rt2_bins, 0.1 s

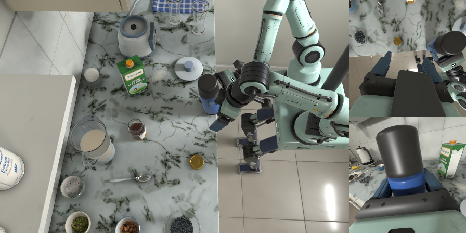R 385 86 176, 89 44 -8, 45 -89 3, 76. L 356 225 299, 26 -1 -96, -28 -96 -6, 86. Camera 459 589 1092, 4 -41 -91, -100 -4 -2

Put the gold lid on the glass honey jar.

0 133 134 132 132 123 129 76 131 134 108 127 117 140 23
